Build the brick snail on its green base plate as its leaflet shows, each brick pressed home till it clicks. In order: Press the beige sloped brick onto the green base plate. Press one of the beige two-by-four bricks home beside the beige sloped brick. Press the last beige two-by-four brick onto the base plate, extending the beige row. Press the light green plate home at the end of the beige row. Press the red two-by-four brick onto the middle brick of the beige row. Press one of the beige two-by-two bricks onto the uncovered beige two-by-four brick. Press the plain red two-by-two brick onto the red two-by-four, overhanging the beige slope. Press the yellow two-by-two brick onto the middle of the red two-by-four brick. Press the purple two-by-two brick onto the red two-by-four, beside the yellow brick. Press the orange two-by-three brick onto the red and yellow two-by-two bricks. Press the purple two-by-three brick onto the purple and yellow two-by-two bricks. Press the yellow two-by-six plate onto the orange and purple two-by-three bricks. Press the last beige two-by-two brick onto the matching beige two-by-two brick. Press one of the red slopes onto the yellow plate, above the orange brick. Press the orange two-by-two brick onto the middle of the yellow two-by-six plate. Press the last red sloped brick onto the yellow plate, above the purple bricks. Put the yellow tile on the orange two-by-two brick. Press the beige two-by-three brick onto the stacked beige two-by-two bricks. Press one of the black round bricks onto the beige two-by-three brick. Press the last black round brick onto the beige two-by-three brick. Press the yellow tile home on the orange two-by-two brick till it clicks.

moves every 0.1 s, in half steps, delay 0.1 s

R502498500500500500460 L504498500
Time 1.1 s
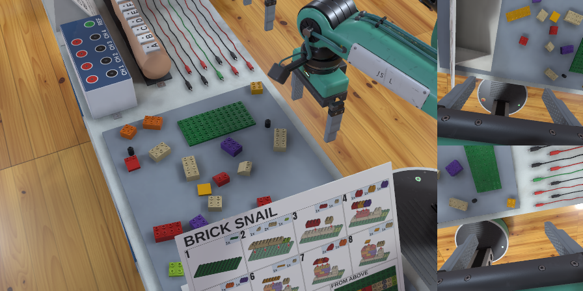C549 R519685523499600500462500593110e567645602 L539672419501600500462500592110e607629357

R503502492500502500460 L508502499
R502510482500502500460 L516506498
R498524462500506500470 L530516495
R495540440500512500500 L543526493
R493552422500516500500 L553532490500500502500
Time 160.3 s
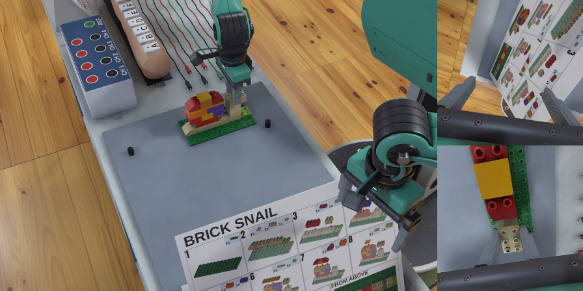C549 R503731497500600500461500592033e493656588 L557683367500600500443500582110e648644358

R502498502500500500500
hold
R502496500
R500486500
R500472500
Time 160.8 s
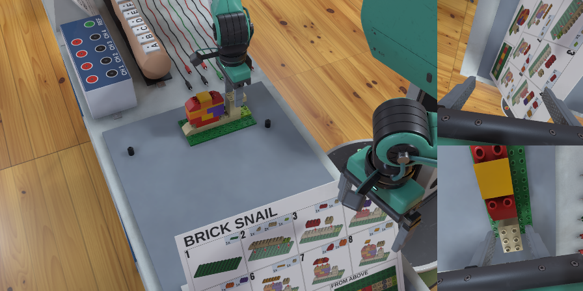C549 R503730497500600500461500592049e493655588 L557682367500600500443500582110e648644358

R500448500
R494432497500500500484e504472504
R462436486e501474492
R431452474e495482476
R412472466e492488463
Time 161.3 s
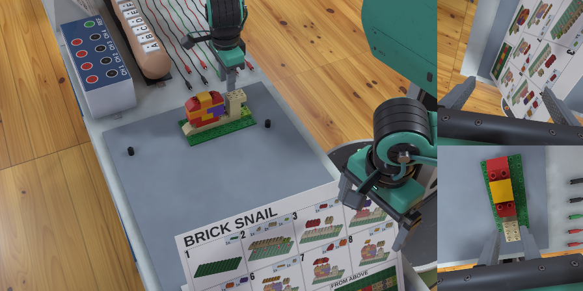C549 R492714493500600500461500592033e494650587 L557682367500600500443500582110e648644358

R405488462
R405498462
R407504462
R407514462
R407526462e487512435
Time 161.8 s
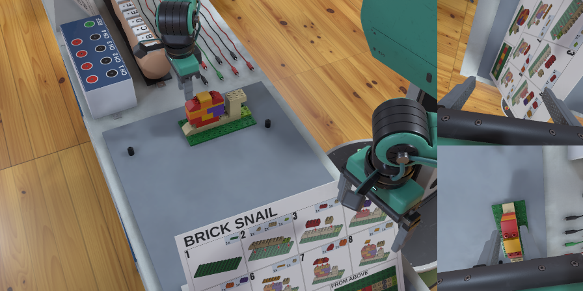C549 R466715482501600500461500592033e490651574 L557682367500600500443500582110e648644358

R411536462
R415542459
R421552461
R425558462
R434558467
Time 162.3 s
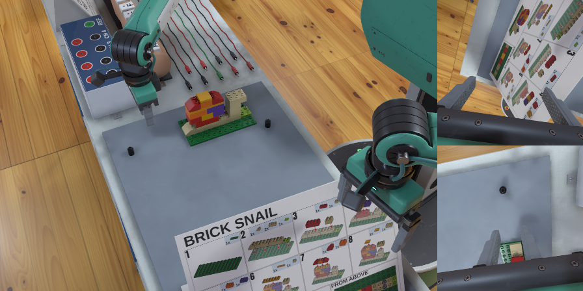C549 R445727472501600500461500592033e487658554 L557682367500600500443500582110e648644358

R447552472
R464538480
R481524488
R492510497
R498504500
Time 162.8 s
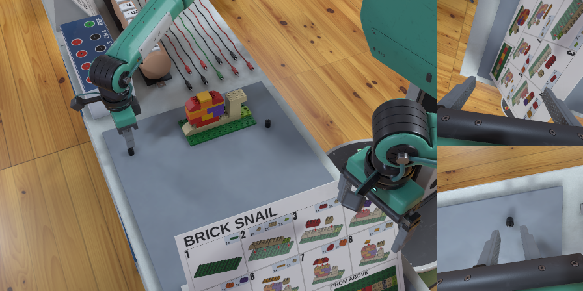C549 R436736467501600500461500592033e488665544 L557682367500600500443500582110e648644358

hold
hold
R502504502
R502510502
R502518502500500502500
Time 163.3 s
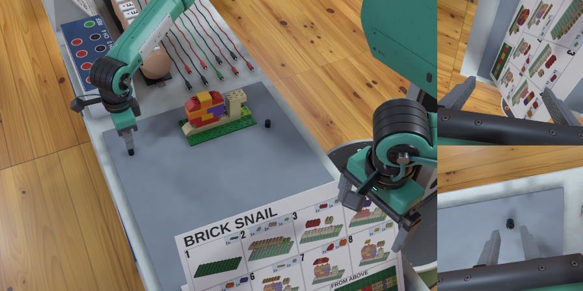C549 R436738467501600500461500592033e488666543 L557682367500600500443500582110e648644358

R500526500
R502532500
R502532502
R502522504
R500512502
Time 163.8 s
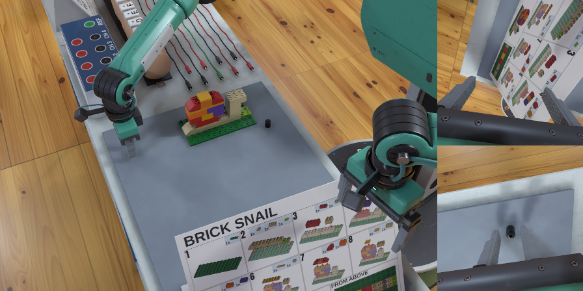C549 R436745467500600500461500592033e488670543 L557682367500600500443500582110e648644358

hold
R502500502
R502498502500500500467
hold
hold
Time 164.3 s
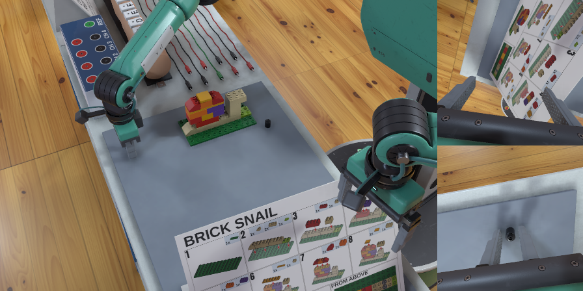C549 R436746467500600500461500592014e488670542 L557682367500600500443500582110e648644358

hold
R502496502
R502484502
R502470502
R505446508e501468506
R514426515
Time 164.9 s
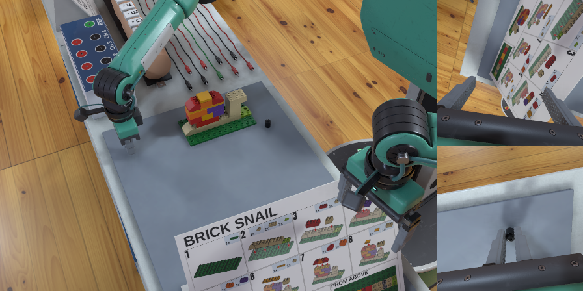C549 R436742467500600500461500592014e488666544 L557682367500600500443500582110e648644358

R537430538
R558448564
R569462579
R573470580
R573476580
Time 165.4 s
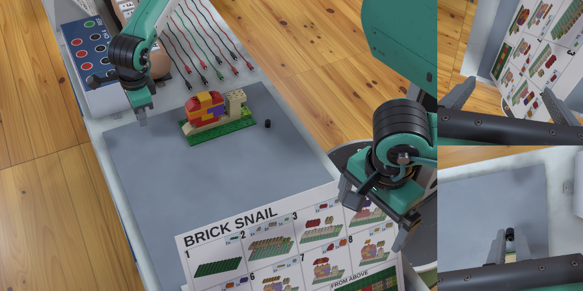C549 R449727481499600500461500592014e488657568 L557682368500600500443500582110e648643358

R575480580e518486593
R579482576e522490586
R584482571e526494584
R592486562
R598488549
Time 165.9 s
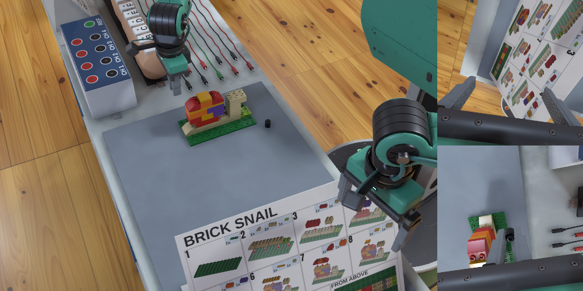C549 R473722503499600500461500592014e495655593 L557682368500600500443500582110e648644358

R603492525
R605498504
R597502483e492494483
R583506469e486486461
R559506469500500498500
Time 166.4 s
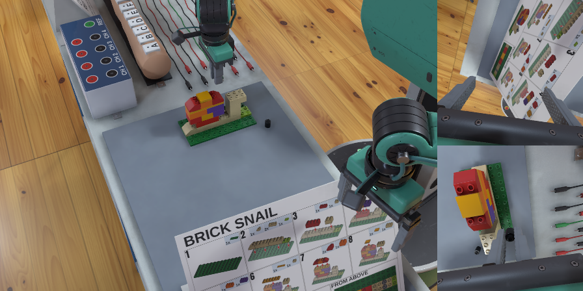C549 R499722502499600500461499592014e496653594 L557682368500600500443500582110e648644358

R534504480
R515500492
hold
R502498500
hold
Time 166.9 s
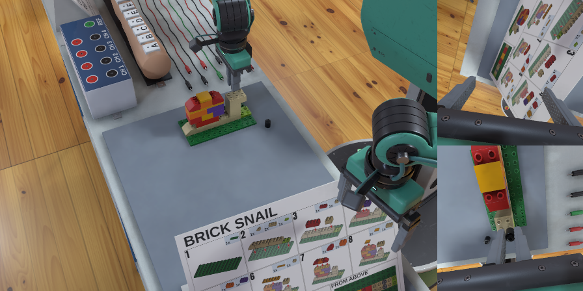C549 R503723500500600500461500592014e495653591 L557682368500600500443500582110e648644358

hold
hold
R502500502
R502502502
R502508500
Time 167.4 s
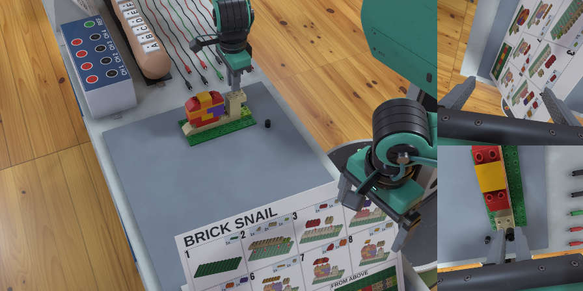C549 R503723499500600500461500592014e495653591 L557682367500600500443500582110e648644358

R502512500
R502510502
R502508502
R500506502
R502508502
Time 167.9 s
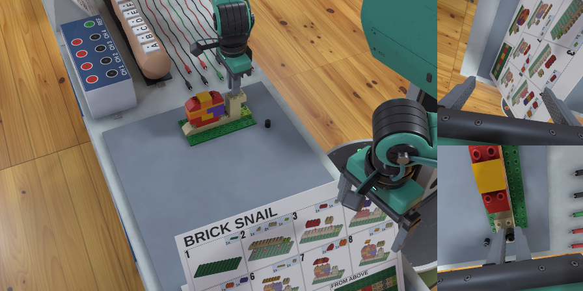C549 R503726499500600500461500592014e494654591 L557682367500600500443500582110e648644358

R502508502
R502508502
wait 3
R502502502
R502498502500500500519
hold
hold
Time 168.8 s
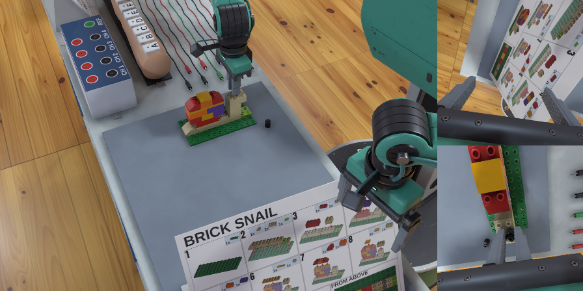C549 R503726499500600500461500592029e494655591 L557682367500600500443500582110e648644358

hold
R500496502
R500486500
R504474500500502500500
R519462492500512500500
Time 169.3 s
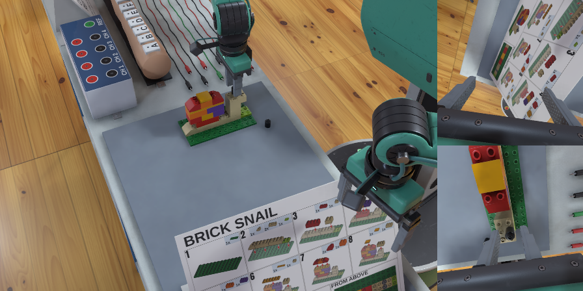C549 R504723499500600500463500593033e494654591 L557682367500600500443500582110e648644358

R536458482500526500500
R561472471500546500500e491470453
R578492461500562500500e486472433
R576524463502570500500e482488430
R565552471500570500500e482508434
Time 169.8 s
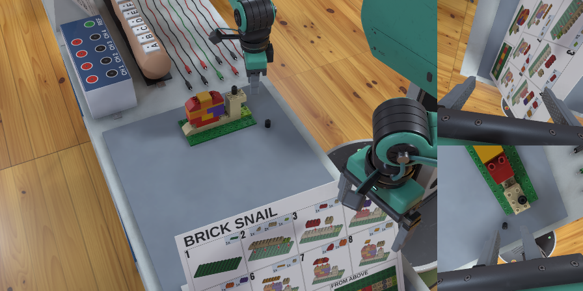C549 R521722490499600501514499599033e492648578 L557682367500600500443500582110e648644358

R542566483500560500500e486524445
R523568491500550498500e488530465
R510552499498534498500
R504534502498518500500
R502514502
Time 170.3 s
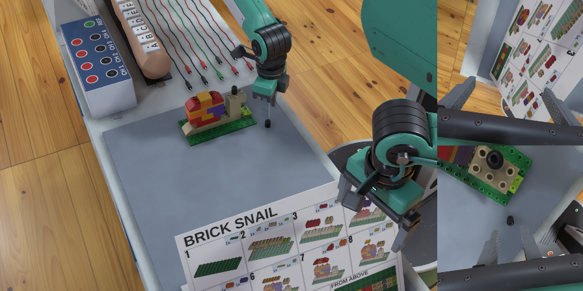C549 R525736488500600500545500589033e489654569 L557682367500600500443500582110e648644358

hold
R502498502500500500500
hold
R500500502
R500504502
R500510502
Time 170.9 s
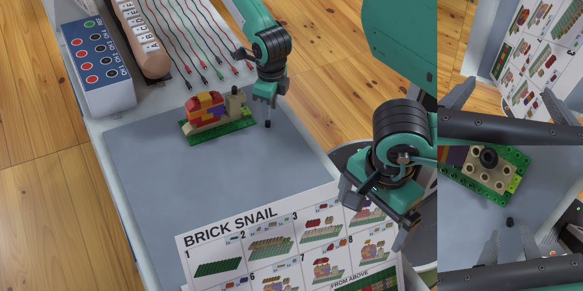C549 R525737488500600500546500589033e489654569 L557682367500600500443500582110e648644358

R500520502
R500530502
R500534502
R500532504
R500524504
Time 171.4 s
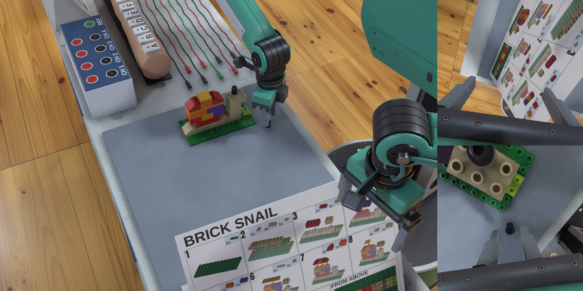C549 R525745488500600500546500589033e488659568 L557682367500600500443500582110e648644358

R500514502500500500467
R502506500
hold
hold
R500496502
R500486502
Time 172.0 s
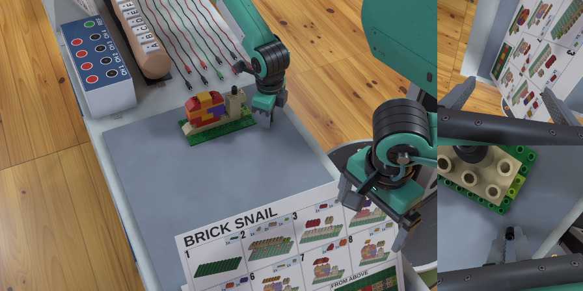C549 R525747488500600501546500589015e488660567 L557682367500600500443500582110e648644358

R500470502498504500500e503480508
R496444502500516500500e506468513
R487424506500532500500e509462525
R461420514500552500500e513466545
R438428523500568500500e517472560
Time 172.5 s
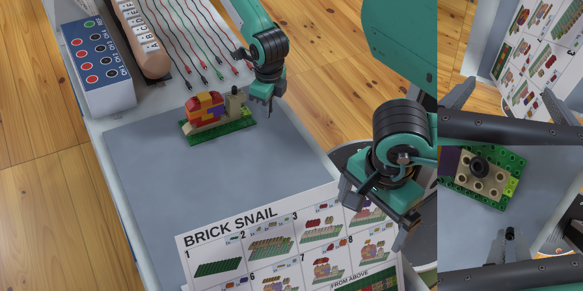C549 R521731490500600500566500575015e490652574 L557682367500600500443500582110e648643358

R427440528502566500500
R431452528502556500500
R448468520500538502500
R469480512500520502500
R487490506
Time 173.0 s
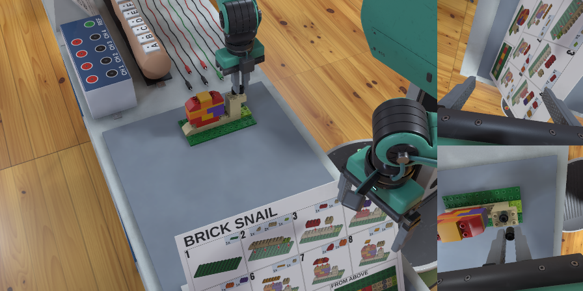C549 R505720496500600500592500539015e494649587 L557682368500600500443500582110e648644358

hold
R500500502500500500500
hold
hold
R504498500500500502500
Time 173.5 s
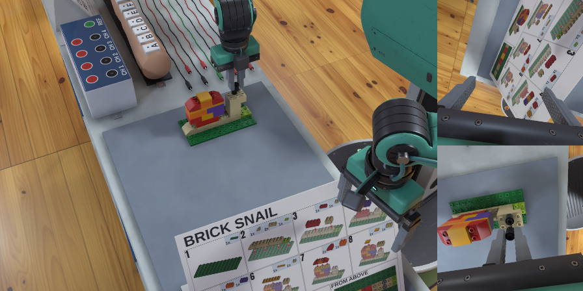C549 R504720496500600500592500539015e494649587 L557682367500600500443500582110e648644358

R506500499
R504504500
R502508502
R502514502
R502520502
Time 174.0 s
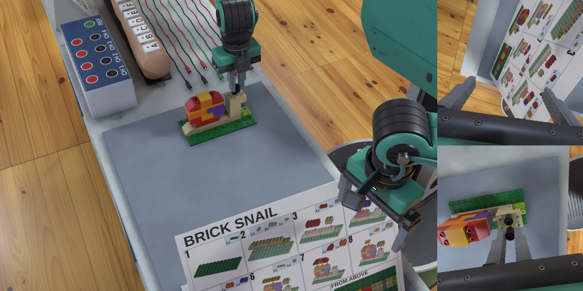C549 R505722496499600500592501539015e494650587 L557682367500600500443500582110e648644358

R502516502
R500510502
R500508502
R502506502
R502506502
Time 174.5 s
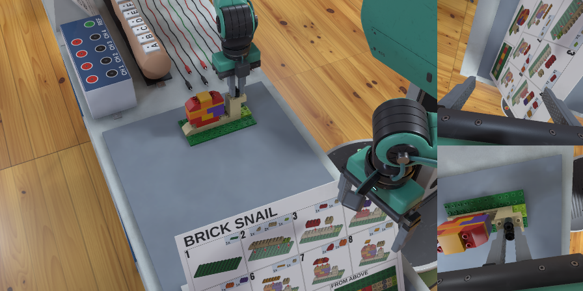C549 R505725496499600500592501539015e493651586 L557682367500600500443500582110e648644358

R502508502
R502510502
R502508502
R502508502500500500500
hold
hold
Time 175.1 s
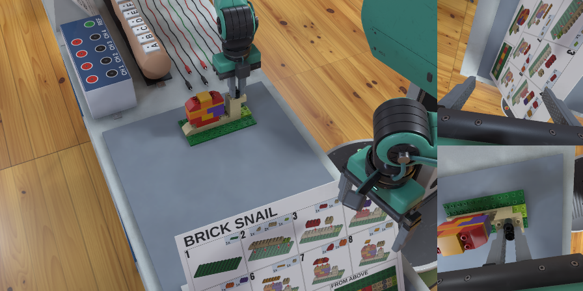C549 R505726496499600500592501539014e493652586 L557682367500600500443500582110e648644358

R502504502
R502498502500500500518
hold
hold
hold
R502496502
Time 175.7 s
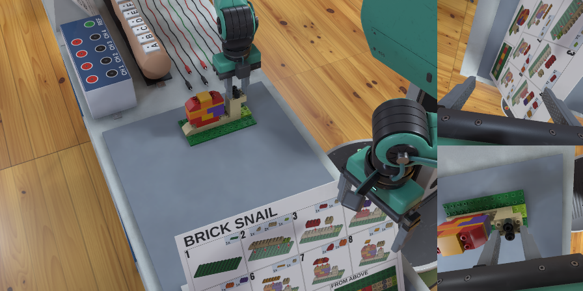C549 R505726496499600500592501539032e493652586 L557682367500600500443500582110e648644358

R500486500e502486496
R500470502e504482498
R501446506
R502428516500500500537
R500418538
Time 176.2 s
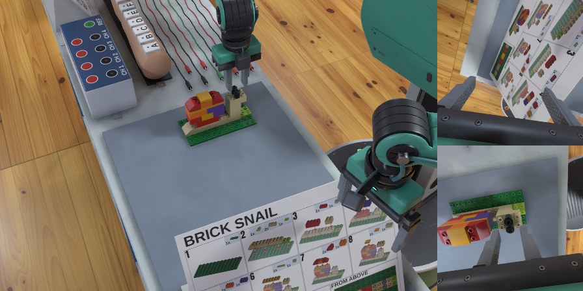C549 R505713498499600500592501539057e495647590 L557682367500600500443500582110e648644358

R499418559
R499426564
R499438561502500498500e528496555
R499458544e520496538
R501474526
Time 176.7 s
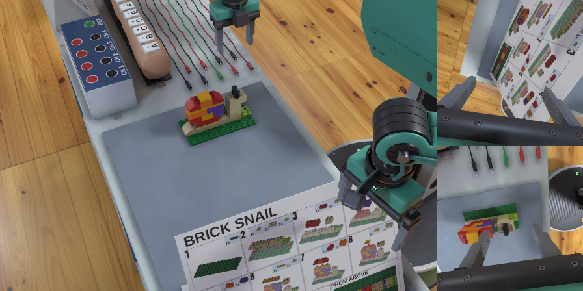C549 R504697512500600500592500539069e503646606 L557682368500600500443500582110e648644358

R501488512
hold
hold
R495506492500500500460
R486514481500500500460
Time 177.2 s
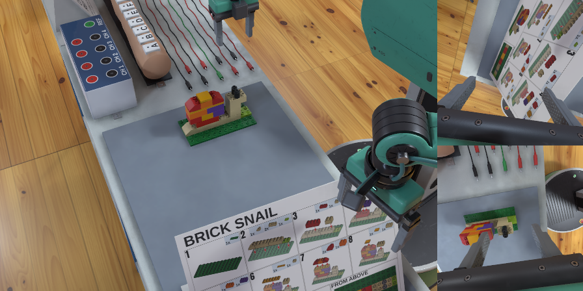C549 R504696513500600500592500539055e503646606 L557682368500600500443500582110e648643358

R472530465500500500460
R458542448500500500466
R449552437e469502435
R444556434e470500429
R446554436
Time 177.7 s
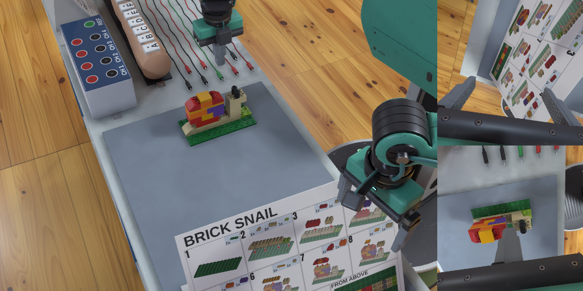C549 R492708499501600501592499539000e496646592 L557682367500600500443500582110e648644358

R455546443
R467532459
R479520476
R493508491
R500500498
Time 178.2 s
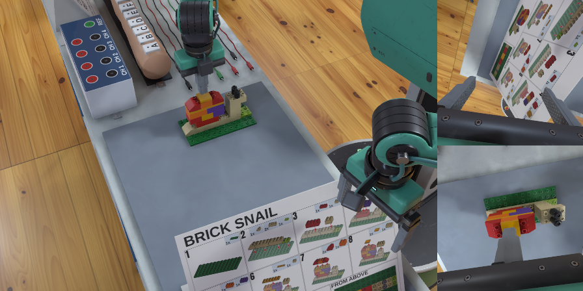C549 R483717489500600501592499539000e492649581 L557682367500600500443500582110e648644358

hold
hold
R500506500
R502514502
R502514502
R502510502
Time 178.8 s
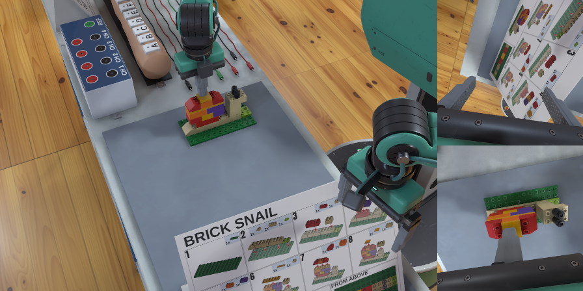C549 R483719489500600500592500539000e492650581 L557682367500600500443500582110e648644358

R502510502
R502512502
R502516502
R502520502
hold
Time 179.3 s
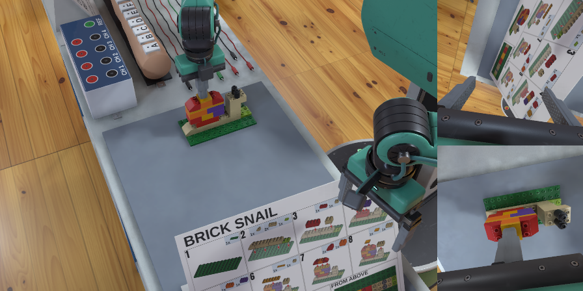C549 R483720489499600500592501539000e492650581 L557682368500600500443500582110e648644358

hold
R502512502
R502506502
R502496502
R502488502e502490498
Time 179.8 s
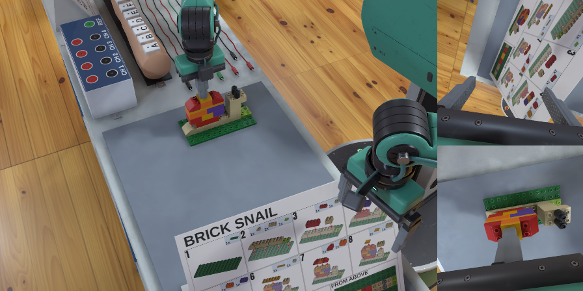C549 R483720489500600501592500539000e492650580 L557683367500600500443500582110e648644358

R502480502
R502478502
hold
hold
hold
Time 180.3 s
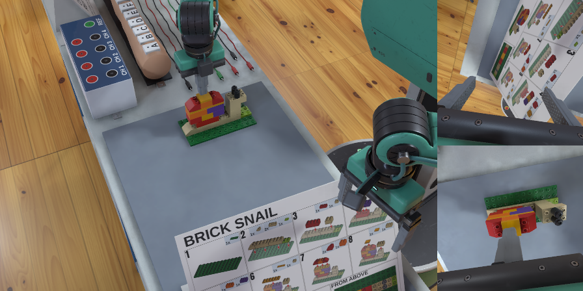C549 R483717489500600500592500539000e492648581 L557682367500600500443500582110e648644358

R502498502
hold
hold
R502498502
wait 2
R502488502
R502474502500500500540
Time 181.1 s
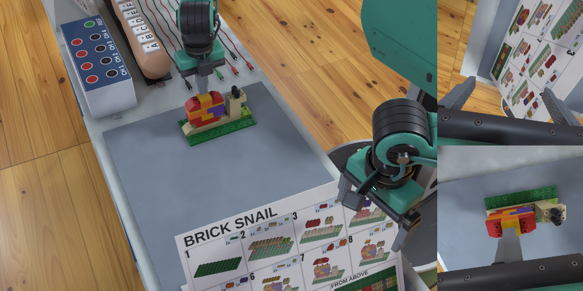C549 R484715489500600500592500539000e492648581 L557682367500600500443500582110e648644358

R505454506500500500540
R512440515500500500540
R533442539500500500540
R551452561500500500530e523486560
R558460572
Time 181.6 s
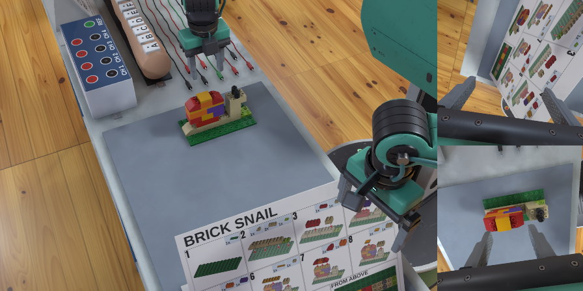C549 R492701499500600500592500539069e496644590 L557682367500600500443500582110e648644358

R561466574500500500500
R556474566
R549480557
R535486540
R523490526
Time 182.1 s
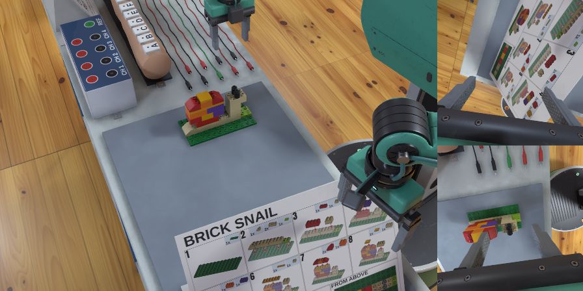C549 R504696513500600500592500539069e503647606 L557682368500600500443500582110e648644358

hold
R504498504
hold
hold
hold
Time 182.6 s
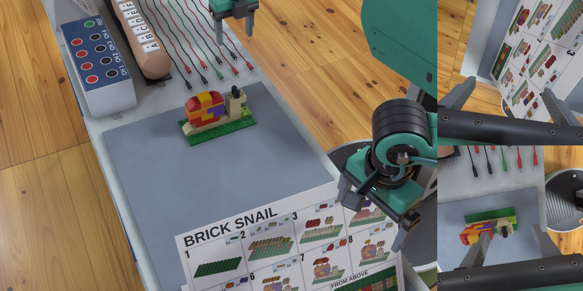C549 R505695514500600500592500539069e504647607 L557682367500600500443500582110e648644358

hold
hold
hold
hold
hold
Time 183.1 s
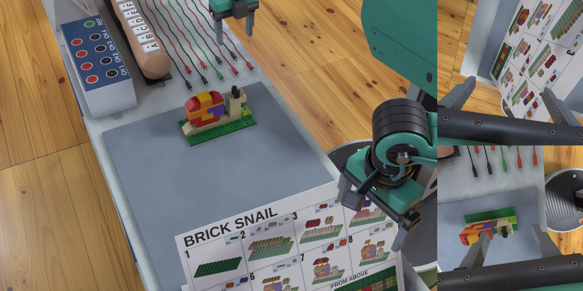C549 R505696514500600500592500539069e504647607 L557682367500600500443500582110e648644358

done
